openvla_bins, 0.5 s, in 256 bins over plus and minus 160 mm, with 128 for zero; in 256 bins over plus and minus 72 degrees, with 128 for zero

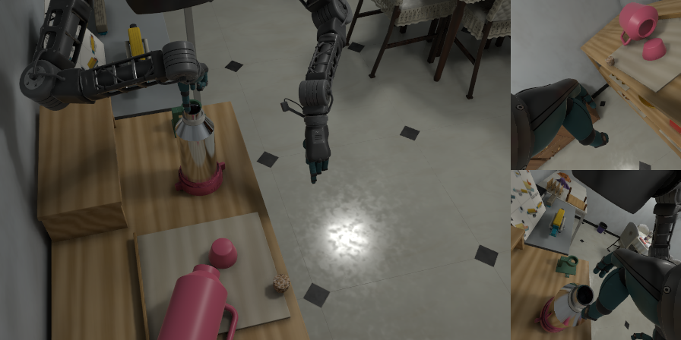R -167 -193 1395, -2 66 75, 18 -74 65, 73, tips 15 3 125, 24 91 126, 7 90 126, -10 40 66. L 158 0 1507, 0 66 75, -12 -75 65, 38, tips 15 -10 124, 15 -83 125, 6 -44 74, -10 -41 66. Base. Camera 1263, 0 -66 -75

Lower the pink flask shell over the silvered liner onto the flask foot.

128 128 128 128 128 128 184 128 117 127 122 139 127 127 92 93 128 128 128 128 128 128 128 128 128 101 128 128 128 128 128 128 128 128 128 128 128 128 128 128 128
